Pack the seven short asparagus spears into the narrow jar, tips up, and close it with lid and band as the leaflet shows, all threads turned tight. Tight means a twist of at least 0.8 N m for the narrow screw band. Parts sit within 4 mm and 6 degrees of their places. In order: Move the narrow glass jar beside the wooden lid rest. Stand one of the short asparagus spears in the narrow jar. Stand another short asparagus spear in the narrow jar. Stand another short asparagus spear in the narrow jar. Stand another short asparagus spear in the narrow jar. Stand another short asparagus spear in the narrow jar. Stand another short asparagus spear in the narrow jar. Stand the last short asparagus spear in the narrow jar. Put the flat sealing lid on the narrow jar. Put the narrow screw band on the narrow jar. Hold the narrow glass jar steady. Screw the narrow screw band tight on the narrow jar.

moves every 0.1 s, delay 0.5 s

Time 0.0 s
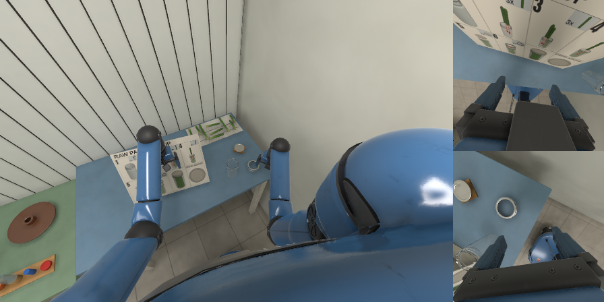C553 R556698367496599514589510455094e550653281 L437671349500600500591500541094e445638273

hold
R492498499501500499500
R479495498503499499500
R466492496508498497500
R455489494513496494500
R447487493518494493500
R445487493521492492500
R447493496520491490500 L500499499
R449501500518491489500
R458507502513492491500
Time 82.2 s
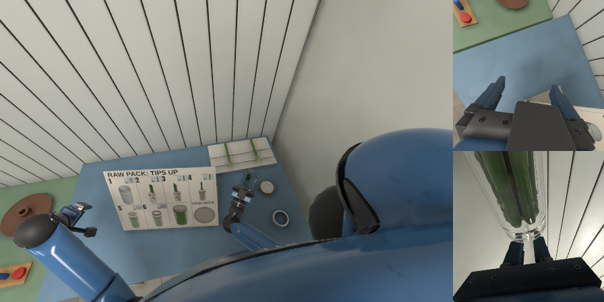C553 R531668346537464586408500540023e565652252 L369663293463587533542484589094e441654228

R516483500497507514500 L545523492500508500500
R525485512496510522500 L547523489501509500500
R528487520497512529500 L548521486501510500500
R525489523497512533540 L547518483500510500500
R517492527498510536540 L543515480500509500500
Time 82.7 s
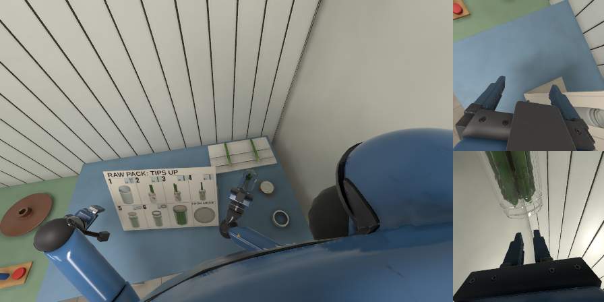C553 R530661340541467585409497542023e570651252 L380670292465587535548484586094e448655222

R507496530499508538540 L538511480500508500500
R494500534500505538540 L529507483500506499500
R482502538500502538540 L520505488500504499500
R469504540499499538532 L510503494
R458505540498496538500 L503501498500501500500
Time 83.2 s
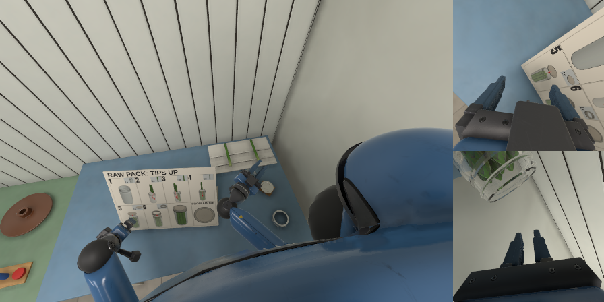C553 R543654349565501576431459559023e565652250 L406682285472587541563484576094e465651199

R448506537496494537500
R441505532494493536500
R436504524492491535500
R433502516490490533500
R434500508489490530500 L500500500
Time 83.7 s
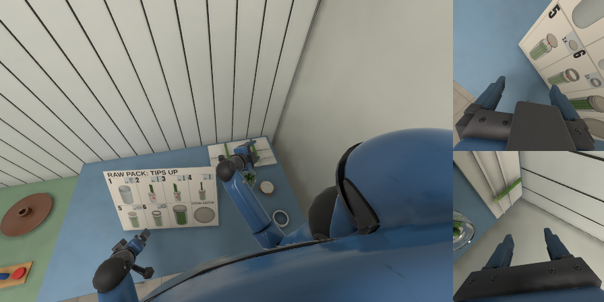C553 R534655369551547572479426563069e549655264 L418685278475587543569484571094e470644183

R438498501488490528500
R451498496489492522500
R466498495492494515500
R482499496496496508500
hold
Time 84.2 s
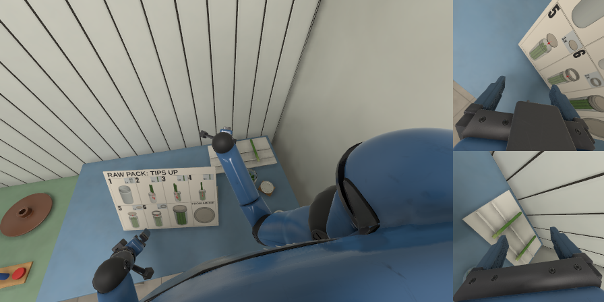C553 R500657383499575566517435574086e537652283 L418685278475587544569484571094e471644183

hold
hold
hold
hold
hold
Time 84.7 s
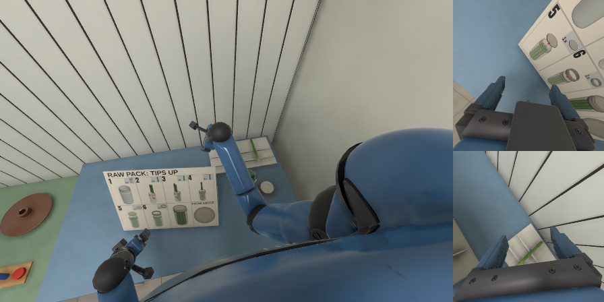C553 R480656381469579553525453584086e533650290 L418685278475587543569484571094e471644183

R500501501
hold
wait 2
B499500497
B496501489
R500499499 B493503478
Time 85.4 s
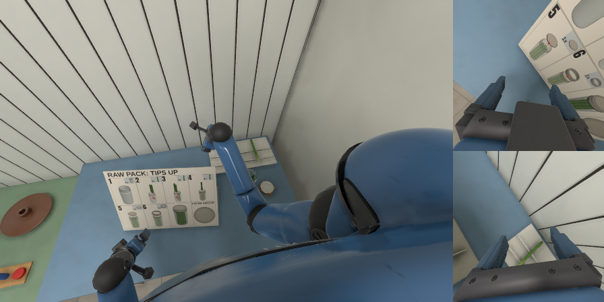C553 R480656381469579553525453585086e533650290 L418685278475587544569484571094e471644183

B489504467
B486505457
B483506448
B480507440
B478507433
B477508428
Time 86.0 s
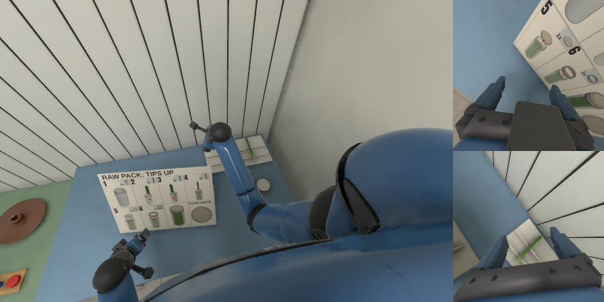C554 R480656381469579553525453585086e532650291 L418685278476587543569484571094e471644182

B476509426
B476509425
B477509426
B477509428
B478508432
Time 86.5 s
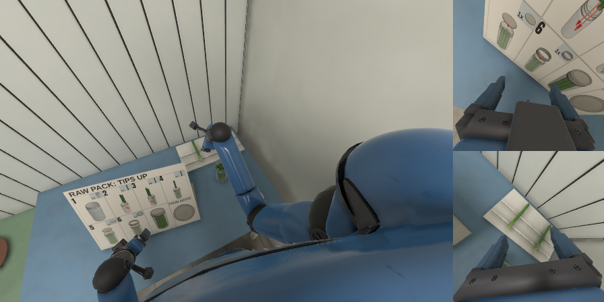C553 R480656381469579553525453585086e533650290 L418685278475587543569484571094e470644183

B481507439
B483506447
B485504456
B489503466
B493502477
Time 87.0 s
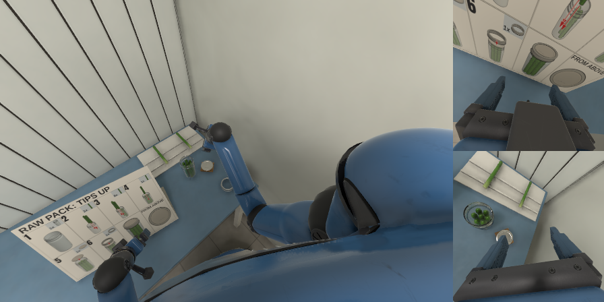C553 R480656381469579553525453585086e531650292 L418685278475587543569484571094e471644183

B496501488
hold
hold
hold
hold
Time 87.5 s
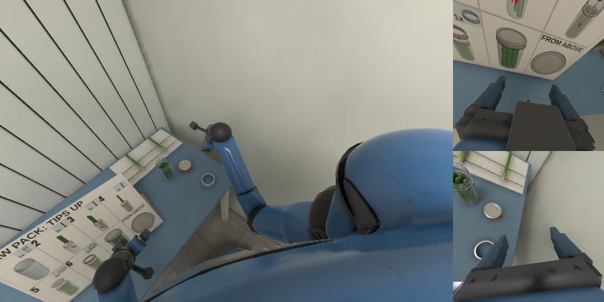C553 R480656381469579553525453584086e532650291 L417684278475587544569484571094e471644184

hold
R491508500497499502500
R480518501494497504500
R471527500491496505500
R464534498489496507500
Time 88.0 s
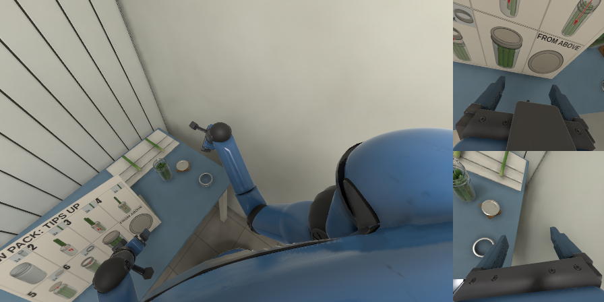C553 R480656381469579553525453585086e533650290 L418685278475587543569484571094e471644183

R460538495487497508500
R460539492485498508500
R464537489485499508500
R468533487485499508500
R475525489488500507500
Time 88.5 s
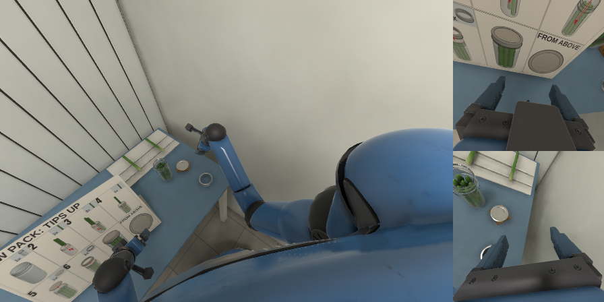C553 R470666381462582543524464590086e531649293 L418685278475587544569484571094e471644183

R483517492491501505500
R492509495
R498502498499500501500
hold
hold
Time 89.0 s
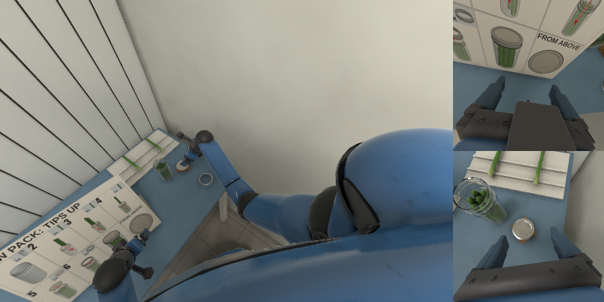C553 R449687376448583517525495597086e524644300 L418685278475587543569484571094e471644183

hold
hold
hold
R500499501
hold
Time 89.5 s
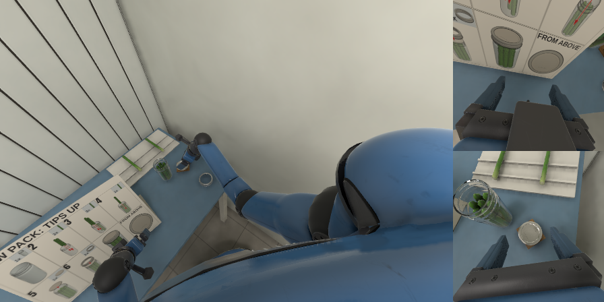C553 R447689375446583514525500597086e524644300 L418685278475587544569484571094e471644183

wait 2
R496511501
R491521502
R490523502
R492521501
R494518501
R496514501
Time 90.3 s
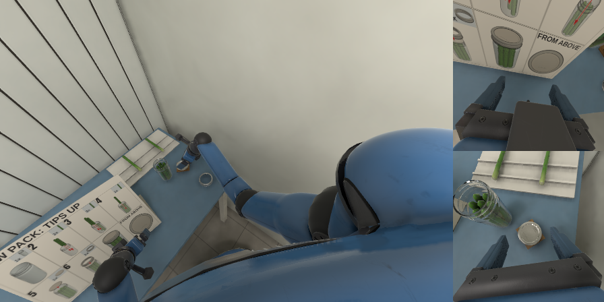C553 R447689375446583514525500597086e524644301 L418685278475587543569484571094e471644183

R499508500
hold
hold
R500499500500500500475
hold
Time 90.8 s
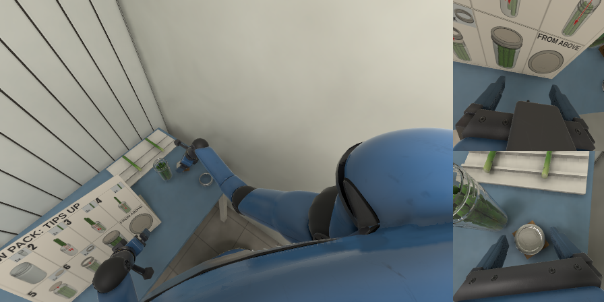C553 R442701376446583514525500597086e520641303 L418685278475587543569484571094e471644183

hold
hold
hold
hold
hold
R500500500500500500495
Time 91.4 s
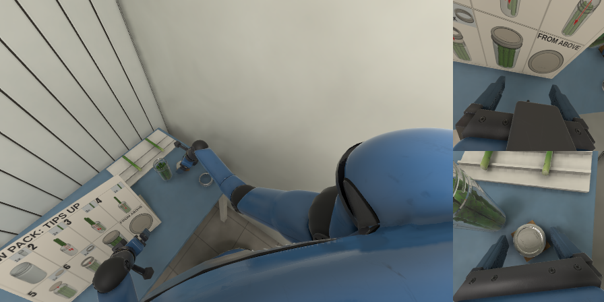C553 R442703376446583514525500597081e520641304 L418685278475587543569484571094e471644183

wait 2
R500486500
R501471499
R505463495
R509460489
R512455481
R511452473
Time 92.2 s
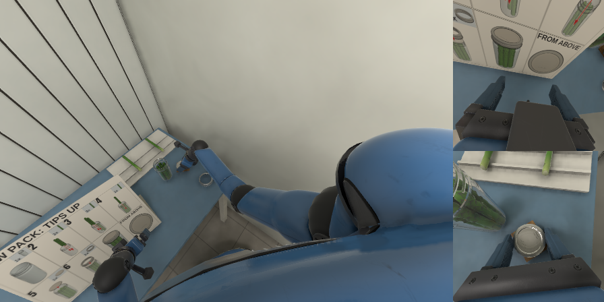C553 R442702376446583514525500597065e520641304 L418685278475587543569484571094e471644183

R502457470
R491465470
R483475475
R482484483
R489492492
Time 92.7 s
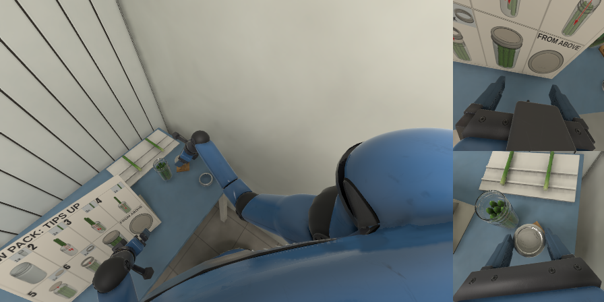C553 R446679370446583515525500597065e524645298 L418685278475587543569484571094e471644183

hold
R500500499
hold
hold
hold
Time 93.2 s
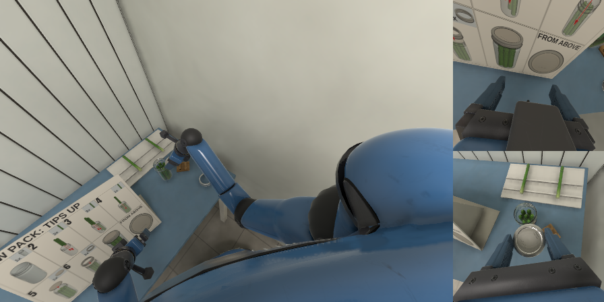C553 R441664357446583514525500597065e522646294 L418685278475587544569484571094e471644183

R489503503
R478506506
R473508507
R473508507
R475508506
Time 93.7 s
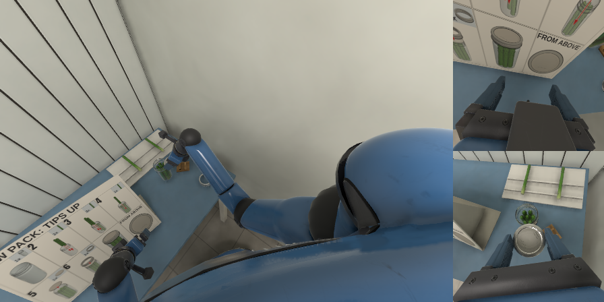C553 R440664357446583514525500597065e522646294 L418685278475587544569484571094e470644183

R478508505
R487511503
R495513502
R499512500
R500509500500500500517
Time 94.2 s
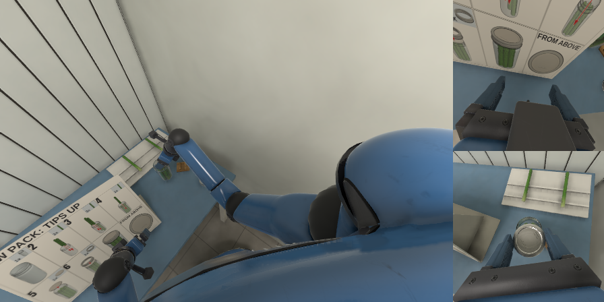C553 R428668360446583514525500597065e515642297 L418685278475587543569484571094e471644183

R501505500
hold
hold
R500500500
hold
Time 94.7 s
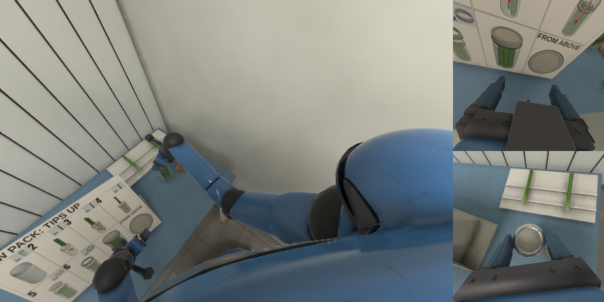C553 R423675361446583514525500597065e512640299 L418685278475587543569484571094e471644183

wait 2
R503486499
R506473498500500500510
R509474498500500499500
R513482498500500497500
R520497498500499494500
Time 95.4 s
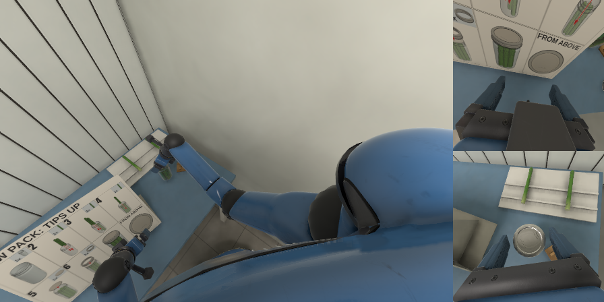C553 R423675361446583514525500597082e512640299 L418685278475587543569484571094e471644183

R529512497500497490500
R541523495499496486500
R550529494499496483500
R556532494500496481500
R558533495500495481500
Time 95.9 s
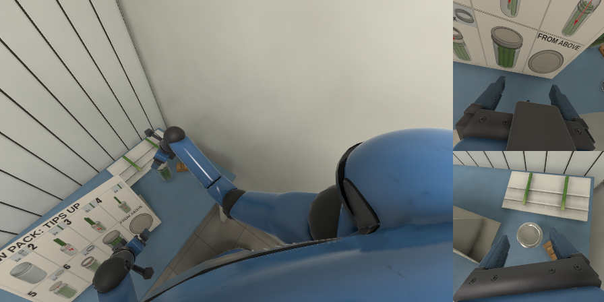C553 R427665360447584514525499597084e512640299 L418685278475587544569484571094e471644183

R556531496497494481500
R552528496494493482500
R541521497494494486500
R529514497495496490500
R516507498497498495500
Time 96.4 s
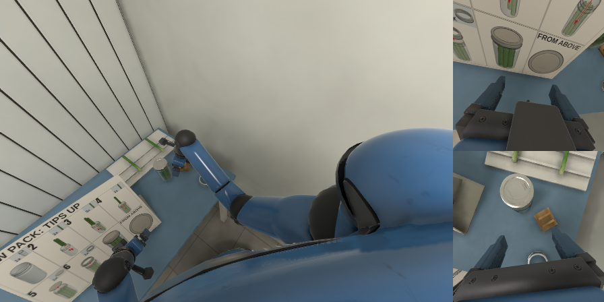C553 R451678358471595511518494598092e520645295 L418685278476587543569484571094e471644183

R505502499499499498500
hold
hold
R499512500
R499524500
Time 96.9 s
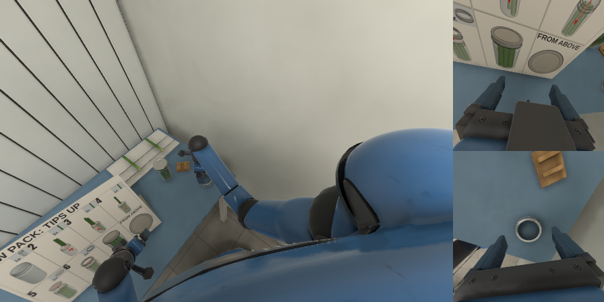C553 R476691356498600501505499600092e525647293 L418685278475587543569484571094e471644183

R500526500
R500523500
R500519500
R500515500
R500508500
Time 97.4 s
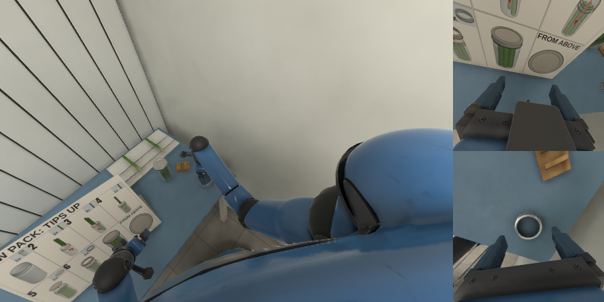C553 R477694356500600500505500600092e526647294 L418685278475587544569484571094e471644183

hold
hold
R500500499500500500466
hold
hold
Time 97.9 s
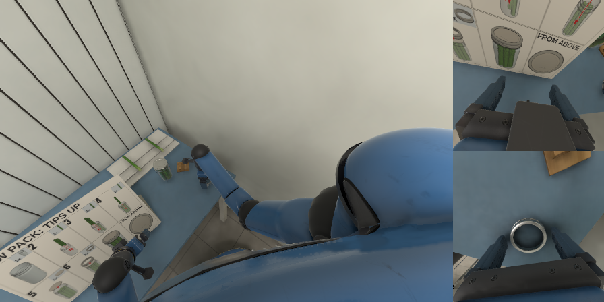C553 R477706355500600500505500600092e526647293 L418685278475587543569484571094e471644183

hold
hold
hold
hold
hold
R500485500 L503496506498508505500
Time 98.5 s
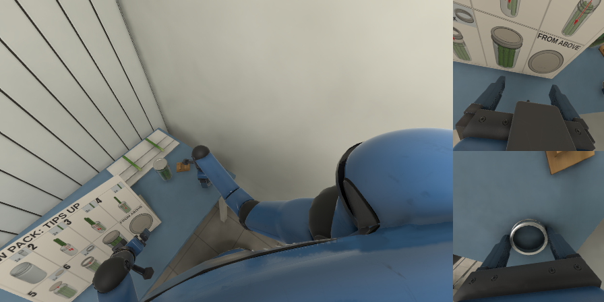C553 R477707355500600500505500600072e526648293 L418685278475587543569484571094e471644183

R500472501500499500500 L507492513495516510500
R500473502500493500500 L510489518493522514500
R500479503500485500500 L511489521492526518500
R499485505500476500500 L511491523491528521500
R498489506499469500500 L511492524491528522500
R497491507499464500500 L511494525492527523500
R495491507500462500500 L510496525492526524500
